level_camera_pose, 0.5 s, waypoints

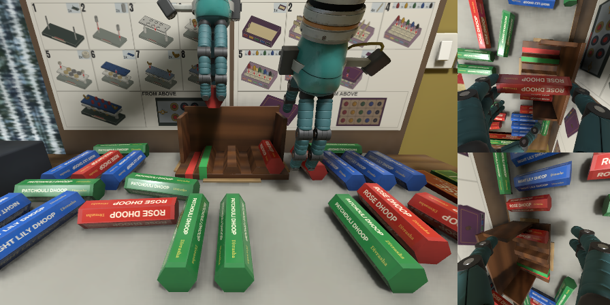R 112 85 333, 1 88 47, -2 47 -88, 119, tips 0 -69 146, 12 68 147, -12 68 147. L -24 18 375, 0 100 0, -3 0 100, 110, tips 0 65 146, 12 -62 147, -12 -62 148. Base. Head 0 21. Camera 193, 0 35 94, 100 0 0
R528521333501588547498547412119t500500500i500500500m500500500 L494505344500600500497500600110t500500500i500500500m500500500 B500500500 E500500

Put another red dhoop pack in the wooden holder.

R545522313501599514494514401119 L508524342500600500501500600095t500489502i500508502m500508501 E500499
